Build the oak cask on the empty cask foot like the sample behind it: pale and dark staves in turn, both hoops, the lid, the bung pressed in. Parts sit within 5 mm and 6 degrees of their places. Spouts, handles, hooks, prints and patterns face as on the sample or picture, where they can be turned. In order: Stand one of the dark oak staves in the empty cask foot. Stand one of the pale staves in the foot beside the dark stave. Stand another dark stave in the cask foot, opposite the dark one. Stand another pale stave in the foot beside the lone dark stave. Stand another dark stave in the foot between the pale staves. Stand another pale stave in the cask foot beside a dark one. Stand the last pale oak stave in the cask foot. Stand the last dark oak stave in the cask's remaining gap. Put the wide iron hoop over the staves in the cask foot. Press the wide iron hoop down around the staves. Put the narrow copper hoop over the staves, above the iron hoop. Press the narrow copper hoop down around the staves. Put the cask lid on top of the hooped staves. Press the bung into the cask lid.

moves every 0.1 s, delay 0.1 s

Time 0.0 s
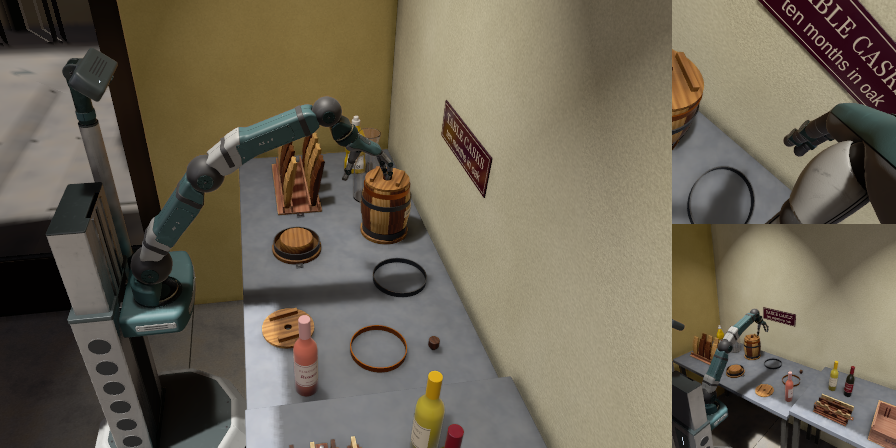C535 R531699593500600501599500515096t515488623i521606624m504606625e424686571

hold
Rm500498500
Ri498500500m500481499
Ri496500500m500456485
Ri495500500m501445462
Rm502458456
Ri498500500m502482468
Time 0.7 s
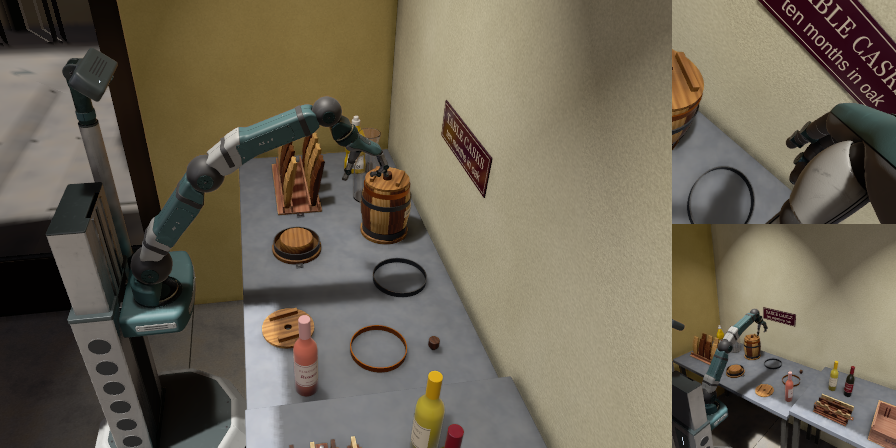C535 R531699593500600501599500515076t515488623i517605624m505553600e424686571

hold
Rm500499494
Rm500500496
R500499500
R500496500m500500498e500496500
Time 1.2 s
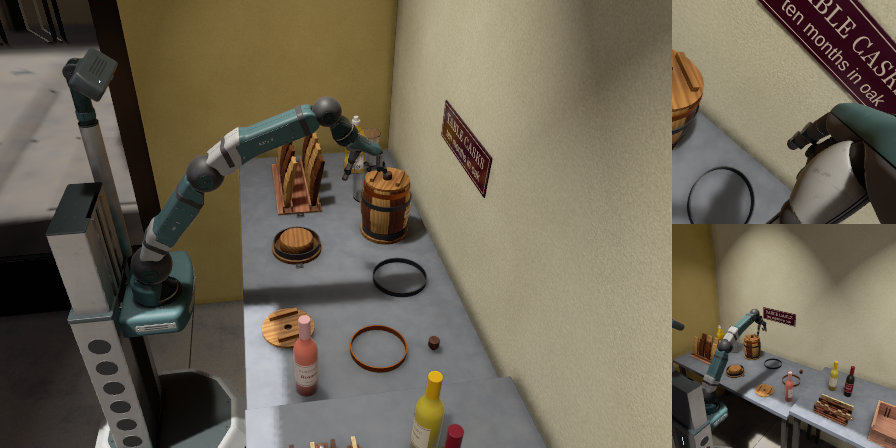C535 R531699593500600501599500515072t515488623i516605624m506544575e424686571

R500491500e500491500
R500486500e499485500
R500483500e499482500
R500480500e500480500
R500476500e502481500
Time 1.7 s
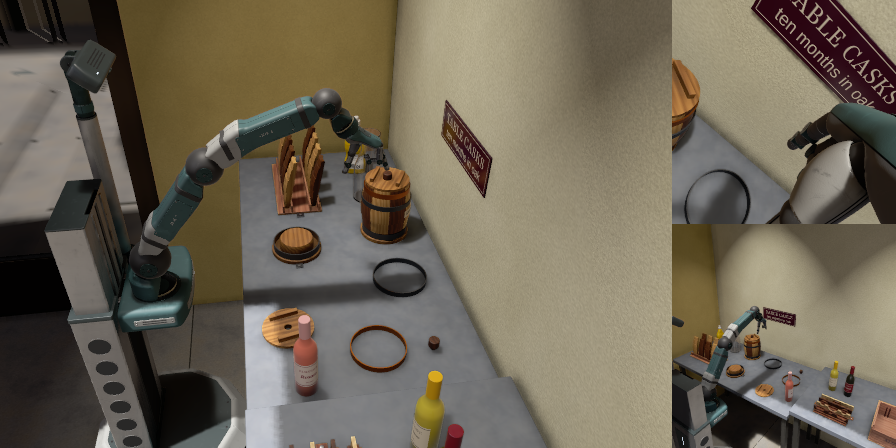C535 R531692593500600501599500515072t515488623i516605624m506544574e425680571

R500473500e504482501
R500476500e502480500
R500478500e501479500
R500478500e500479500
R500478500e500479500
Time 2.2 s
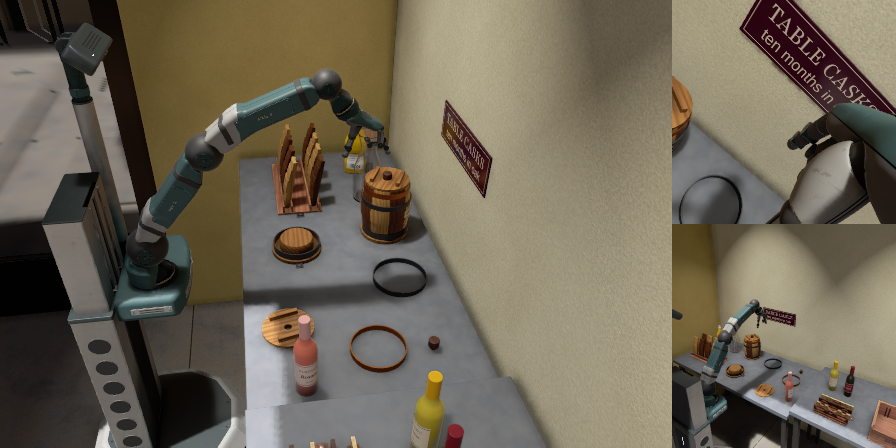C535 R531679593500600501599500515072t515488623i516605624m506544574e426670572

R500480499e499478500
R500480499e500479500
R500480500e500479500
R500480500e500479500
R500478500e501480500
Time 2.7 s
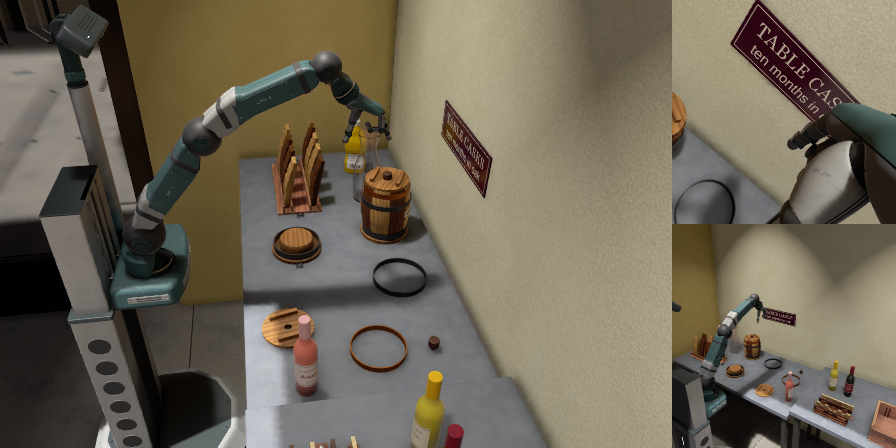C535 R531669593500600501599500515072t515488623i516605624m506544574e426659572

R500478500e501480500
R500480500e500479500
R500481500e499478500
R500479500e500479500
R500479500e500479500
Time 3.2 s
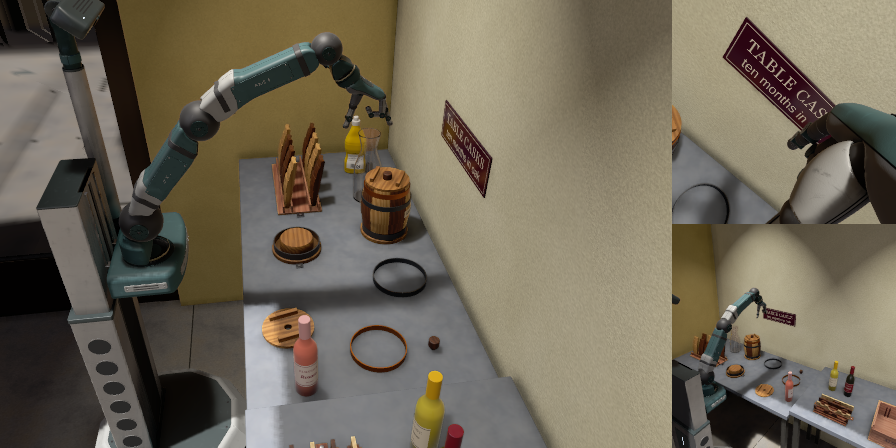C535 R531658593500600501599500515072t515488623i516605624m506544574e426648572

R500480500e499479500
R500479500e500479500
R500478500e501479500
R500479500e500479500
R500480500e500479500
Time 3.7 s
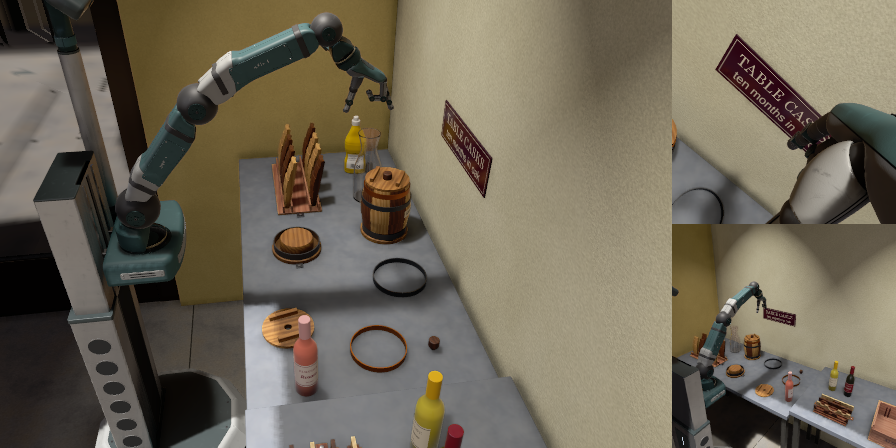C535 R531647593500600501599500515072t515488623i516605624m506544574e426637572

R500480500e499479500
R500479499e500479500
R500479499e500479500
R500480500e500479500
R500480500e499479500
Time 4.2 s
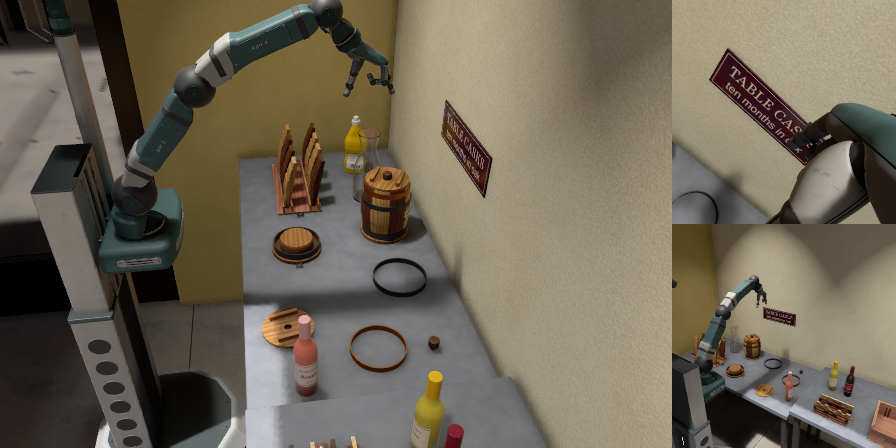C535 R531636592500600501599500515072t515488623i516605624m506544574e426626571

R500480500e499478500
R500482500e497476500
R500487500e496478499
R500491500e497486500
hold
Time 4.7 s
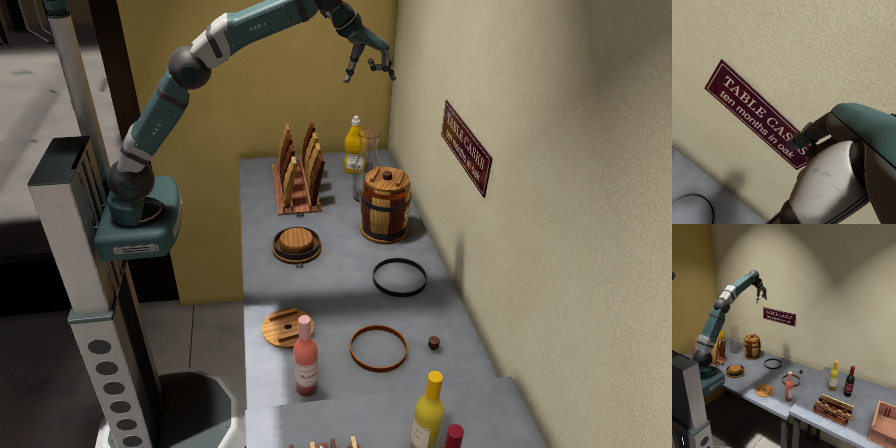C535 R531627593500600501599500515072t515488623i516605624m506544574e425614571

hold
hold
hold
hold
B497500500
B489500499
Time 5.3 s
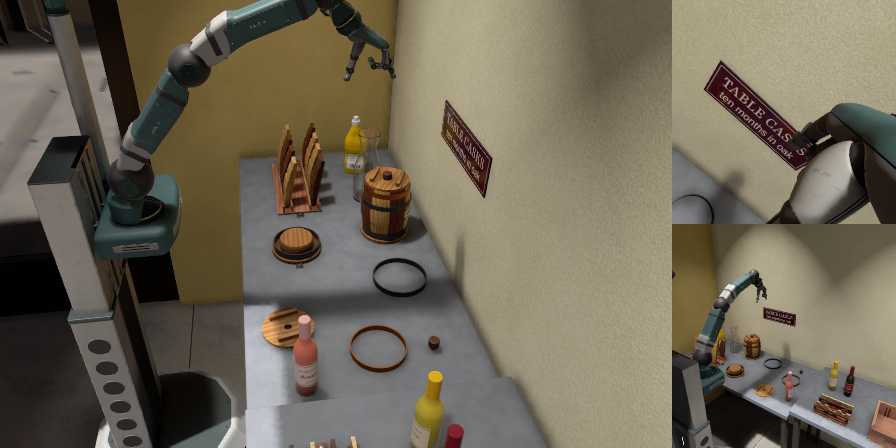C535 R531627593500600501599500515072t515488623i516605624m506544574e424613571

B479500499
B468500498
B459500497
B450500496
B444500496
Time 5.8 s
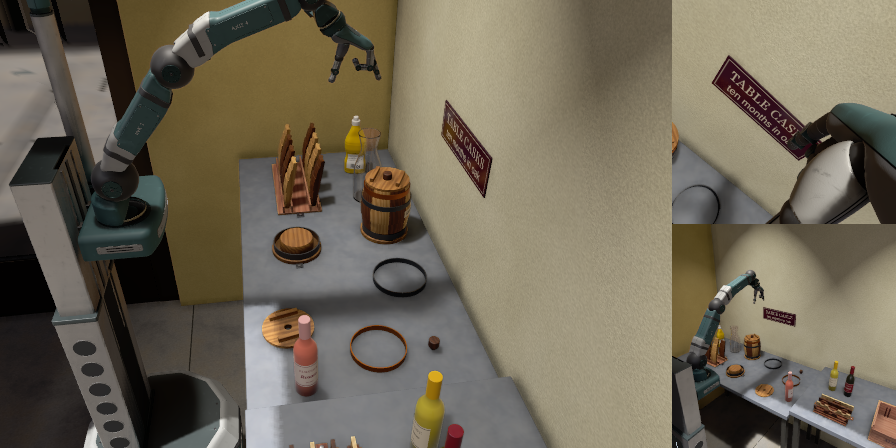C535 R519627590500600501599500515072t515488623i516605624m506544574e412613569

B438500496
B433500496
B431500495
B430500495
B430501495
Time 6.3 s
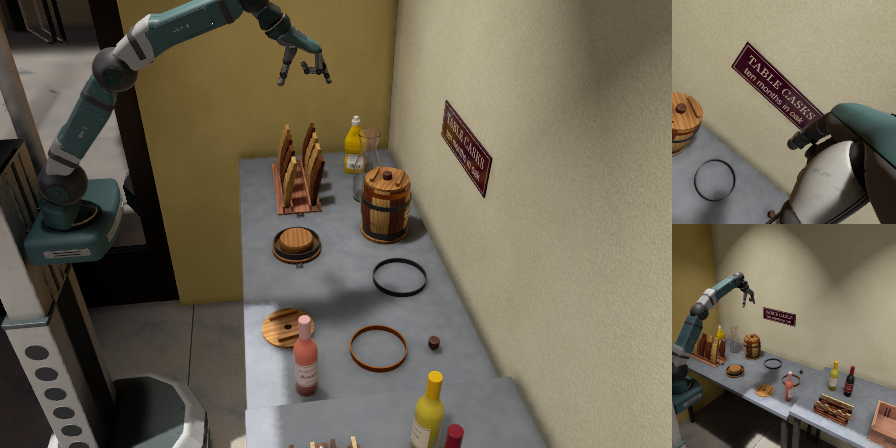C535 R487627583500600501599500513072t515488623i516605624m506544574e380613564

B431501495
B435500497
B440500498
B447500497
B454500496
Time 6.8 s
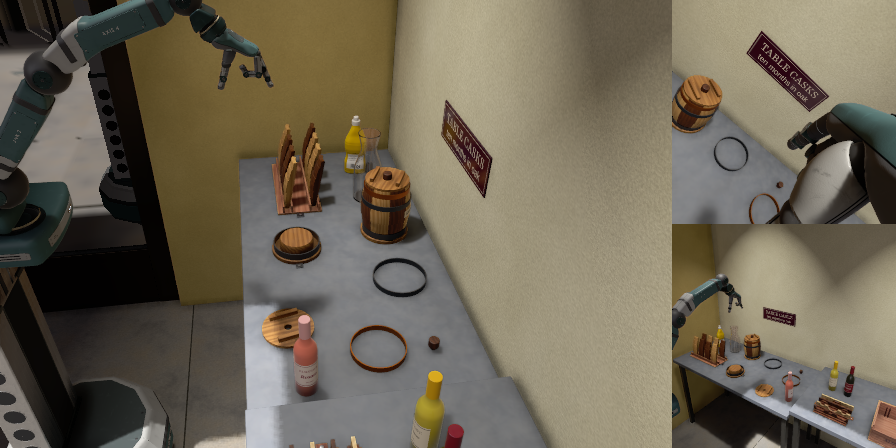C535 R452626577500600501599500512072t515488623i516605624m506544574e345613559

B463500498
B472500498
B483500499
hold
B499500505
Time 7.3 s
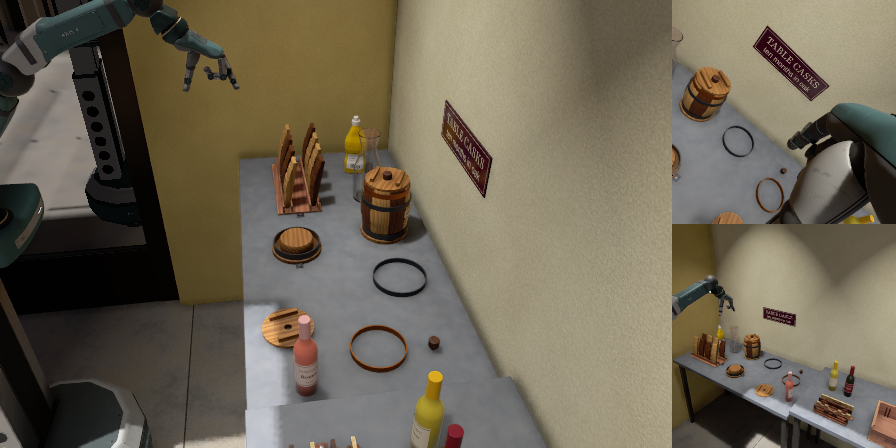C535 R435626573500600501599500511072t515488623i516605624m506544574e327613556

B500500513
B500500524
R497498501 B500500533
B500500542
R501501501 B500500550
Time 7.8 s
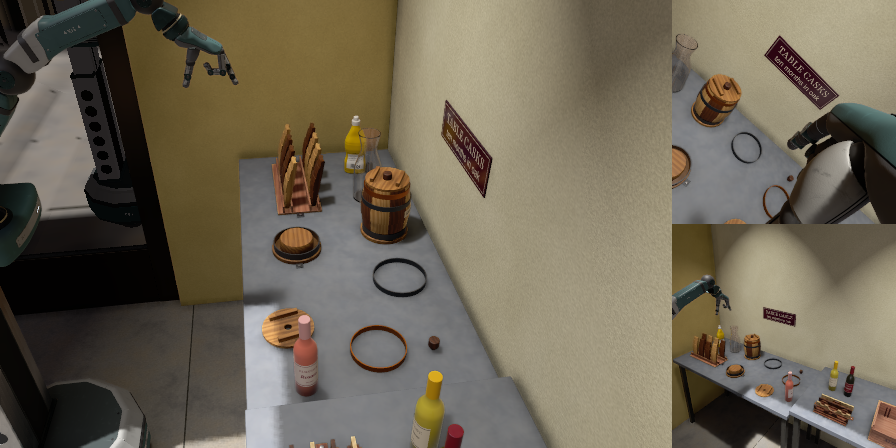C535 R433626583500600501599500517072t515488623i516605624m506544574e327613560

B500500557
B500500564
R499499500 B500500570
B500500575
B500500579
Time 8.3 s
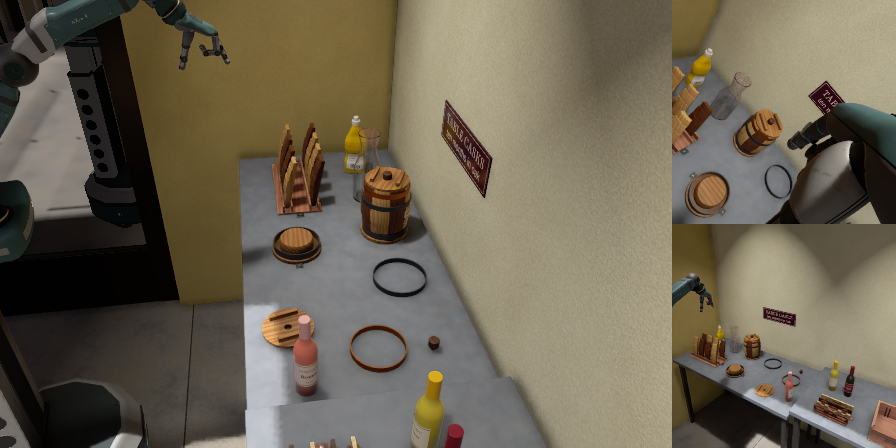C535 R422627618500600501593500537072t515488623i516605624m506544574e323613573

R499500501 B500500582
B500500584
B500500585
B500500585
B500500583
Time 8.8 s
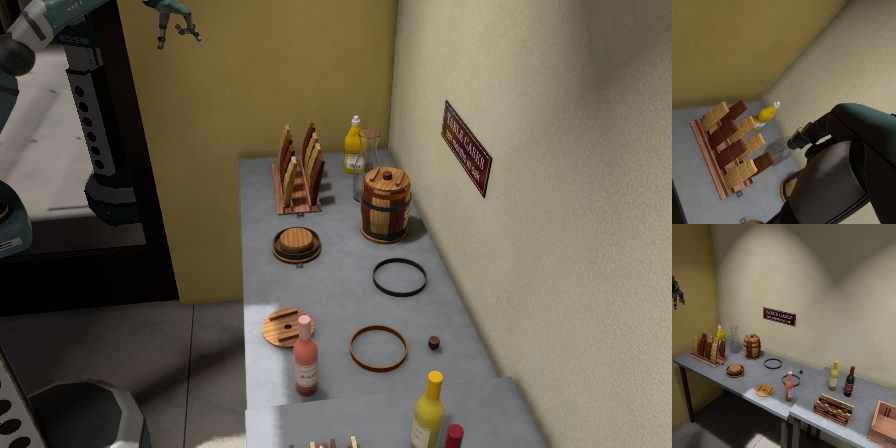C535 R394627662499600501578500563072t515488623i516605624m506544574e313613589

B500500580
B500500576
B500500572
B500500567
B500500560
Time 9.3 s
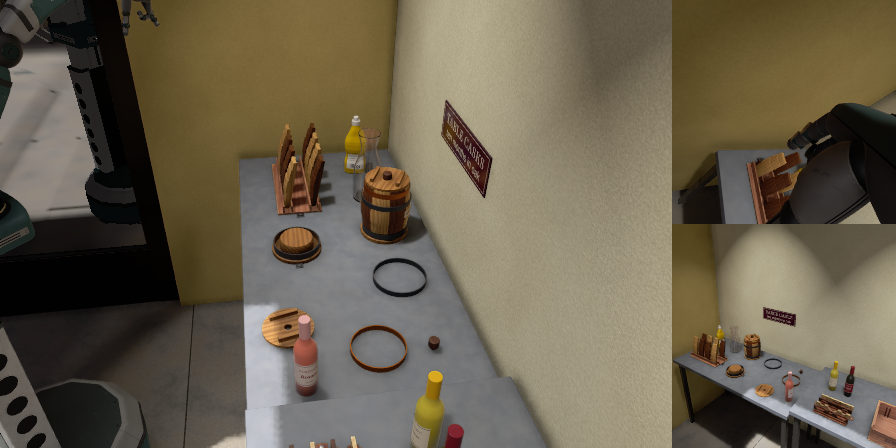C535 R357627694499600500556500583072t515488623i516605624m506544574e300613601

R501500500 B500500552
B500500544
R501500499 B500500536
B500500526
B500500517
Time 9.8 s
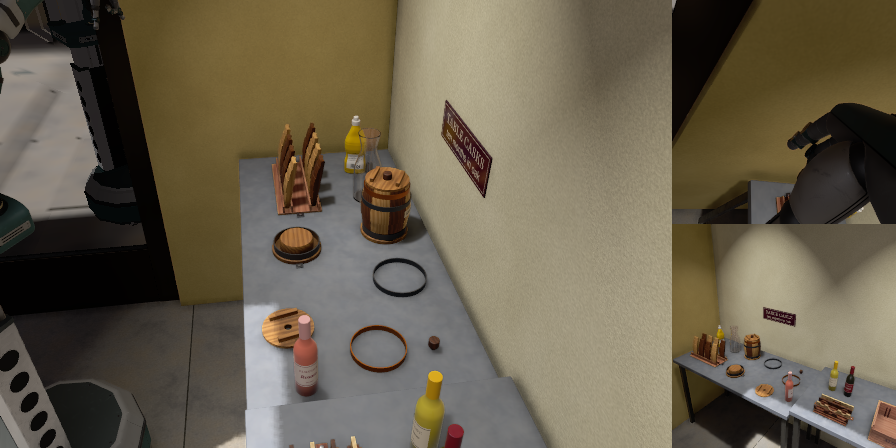C535 R330627708499600500540500591072t515488623i516605624m506544574e290613606

R502500500
B504500499
B511500491
B520500485
B528499479
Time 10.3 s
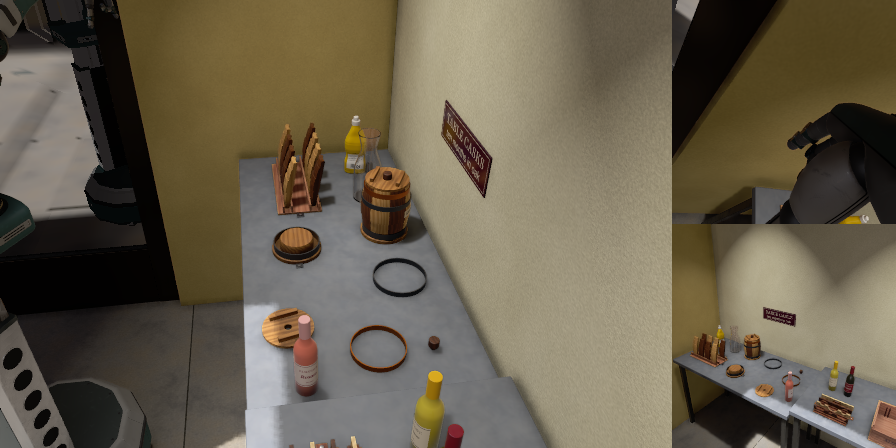C535 R327626710500600500538500592072t515488623i516605624m506544574e290613608

R502501502 B536499473
B544499468
B551498464
B557498459
B562497456
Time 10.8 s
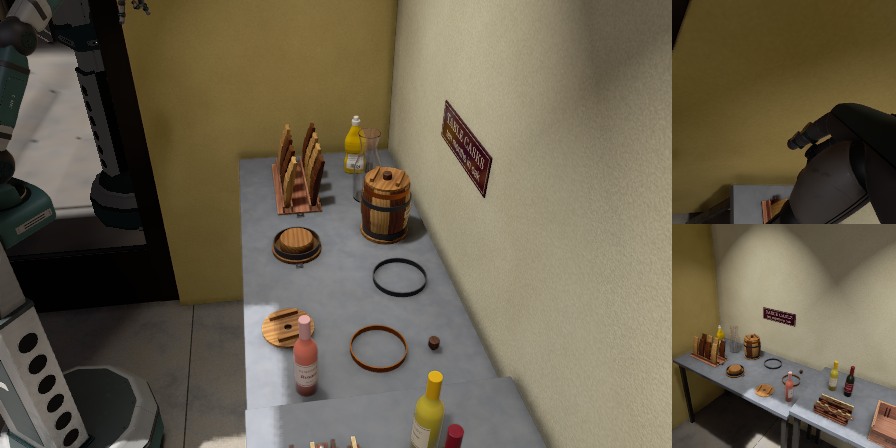C535 R352626721500600500548500588072t515488623i516605624m506544574e304613624

B566497453
B569497450
R501500499 B572497449
B573496447
B573496447
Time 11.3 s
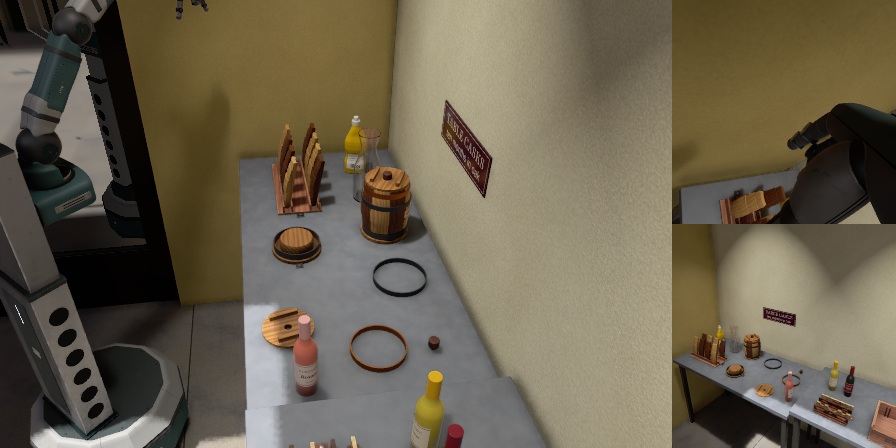C535 R397626735500600500562500578072t515488623i516605624m506544574e333613647

B572496449
B570497451
B567497452
B564497454
B559497457
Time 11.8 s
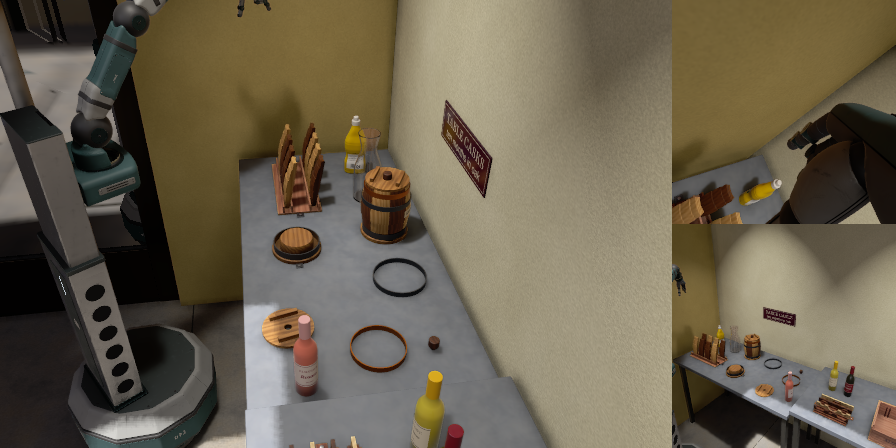C535 R447627740500600500576500565072t515488623i516605624m506544574e367613665

B553498463
B546498468
B539498473
B531499478
B523499485
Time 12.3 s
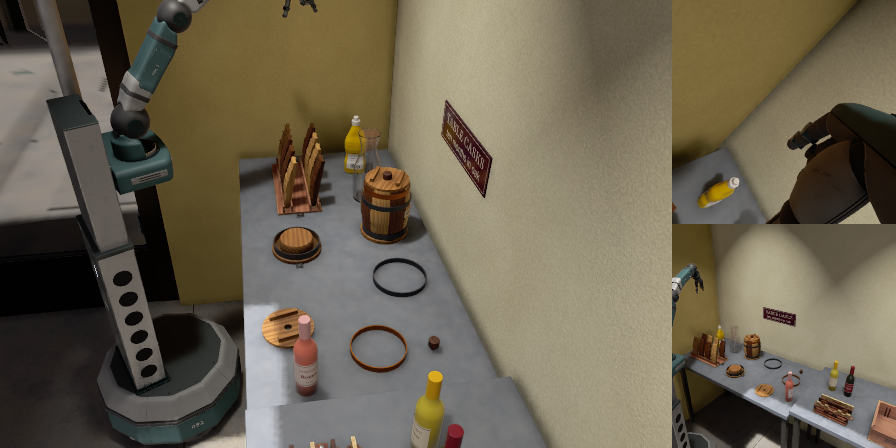C535 R483627737500600500584500554072t515488623i516605624m506544574e394613674

R497499501 B514499490
hold
hold
hold
hold
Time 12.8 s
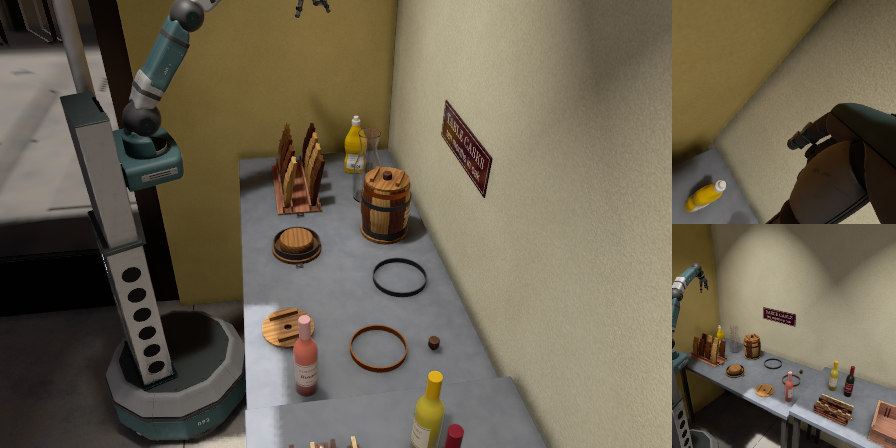C535 R491627737500600501586500552072t515488623i516605624m506544574e401613677

R502501500
hold
hold
hold
hold
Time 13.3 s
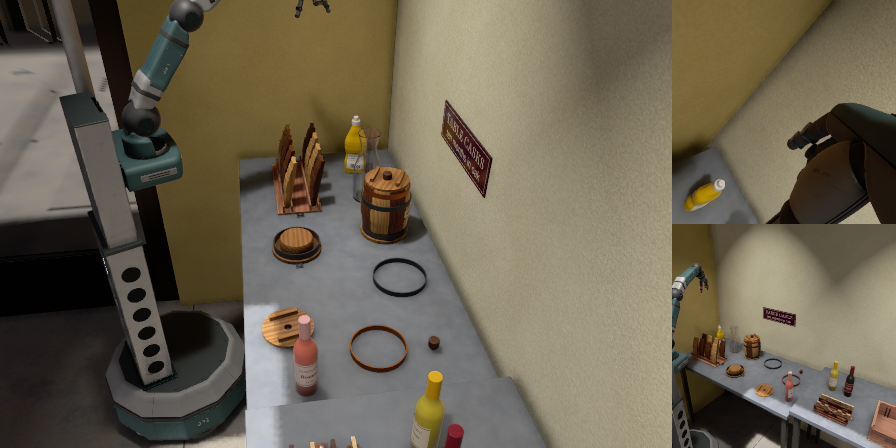C535 R491626736500600501586500551072t515488623i516605624m506544574e401613676

hold
R500506496498501504500t500511501i499489501 B500500500
R500514491496502507500
R502527486495503509500t500513501i500487500
R502538482495503509500t500510497i500487490
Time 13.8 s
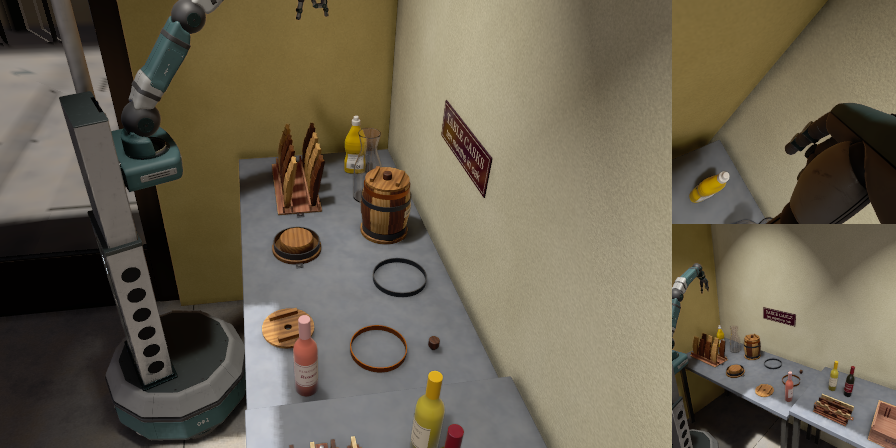C535 R491629734495600498586505550059t515496624i515596625m506544574e402614677

R501547478495504509500t500511490i500491491
R502553476496505509500t500507492i500496492
R504557475496505509500i500499496
R505557475496505509500t500501498i500499500
R504556475496505510500t500504498i500496499m500500499
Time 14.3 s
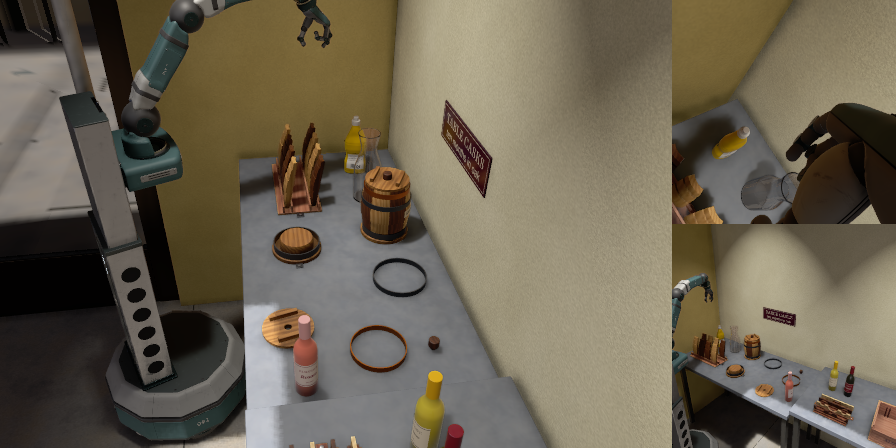C535 R492654723478597491588524542039t515510616i515583615m506544574e402613673

R504556475496505510500t500502496i500500498m501500500
R505557475496505509500t500503500i500497499m500500499
R505557475497505509500t500506500i501494499m500500497
R504557475497505508500t500499499i500501500m500500501
R503556475497506508500
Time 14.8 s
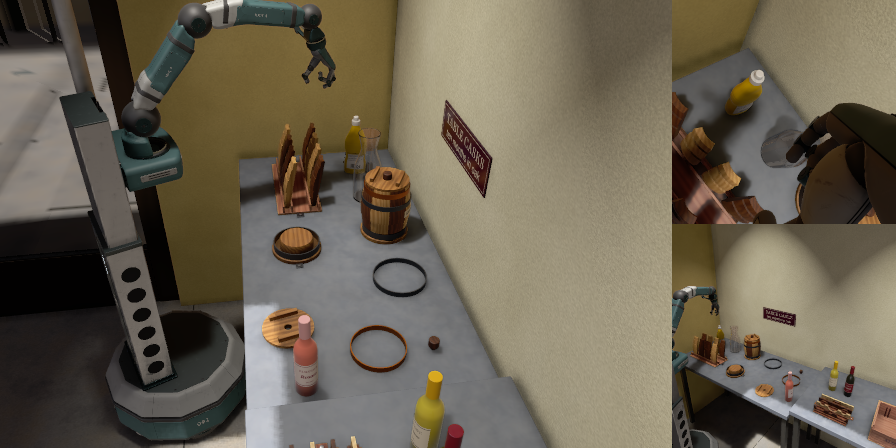C535 R493684710461591487585541531032t515514614i515579614m506544573e409617671

R504556475497506508500m500500502
R504556475497505508500
R504552478498505508500
R502545480498505507500
R502534485499503505500
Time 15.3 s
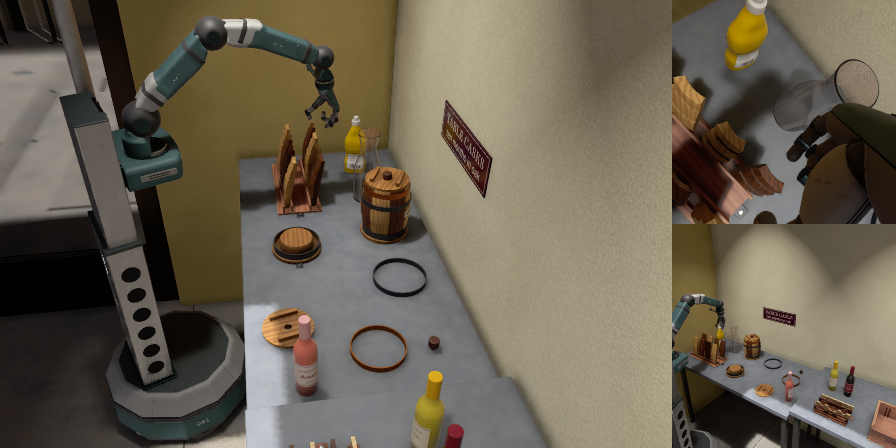C535 R495713698446583487581555520036t516512612i515582614m506544574e420626670

R501524489499502503500
R501513495
hold
R500500500500500500500
hold
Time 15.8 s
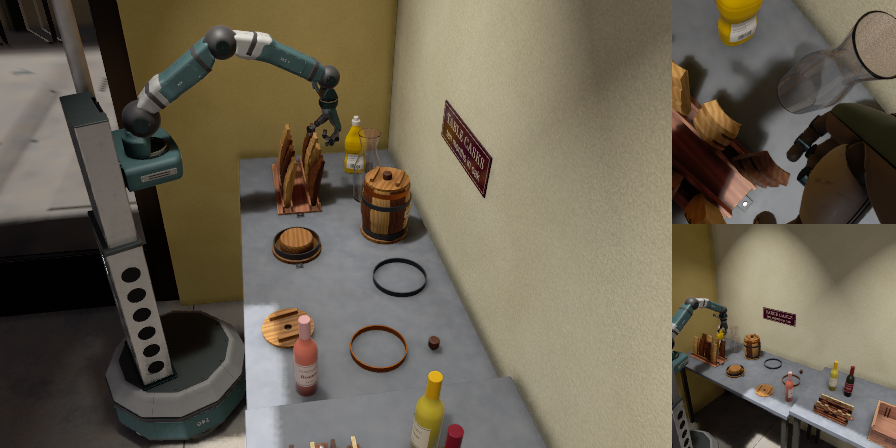C535 R495724693441580487578560517036t516512612i515582614m506544574e425631669

R501500499
R506505496500502500500
R510512494500504500500
R508523495
R503530498
R499534500
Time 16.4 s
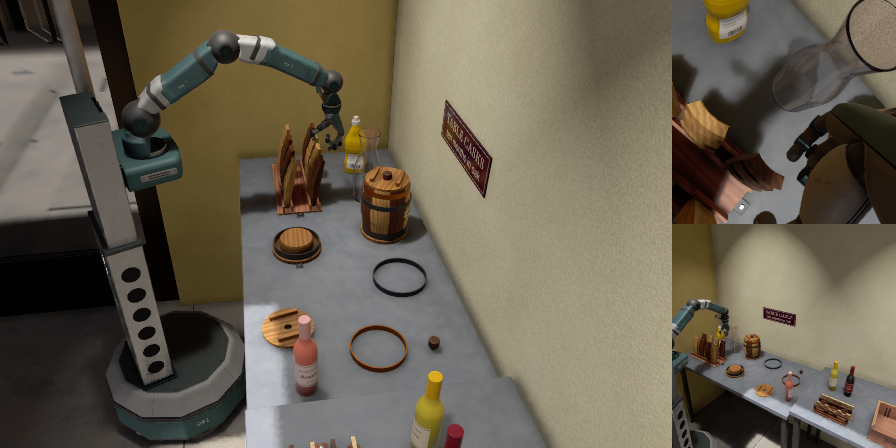C535 R498729691441580490579560514036t516512612i515582614m506544574e428635669

R498533500
R498529500
R497525499t501505495i501495494
R496522500t501512494i501489494
R496519500t501511495i501489496
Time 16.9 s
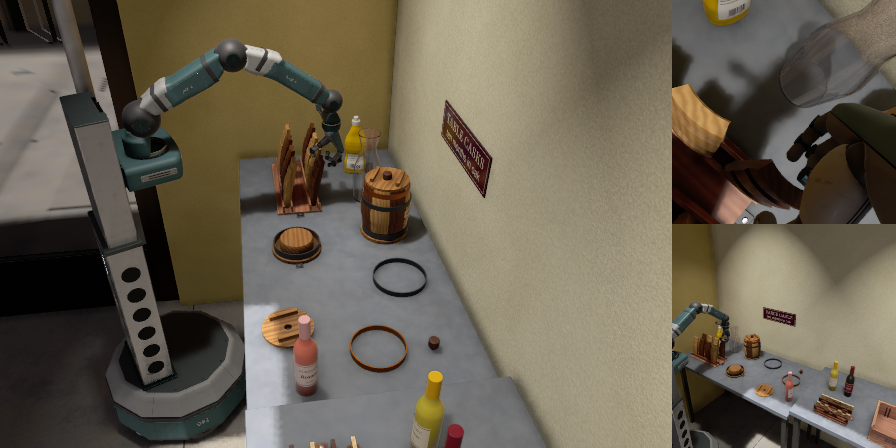C535 R497745691440580489578561514034t516513612i515581612m506544574e432641670

R495511499t501509498i501491499
R493503498t501509499i502488500
R491499498i501490500
R491499499t500495500i501494500
R492501499t499496499i500500499
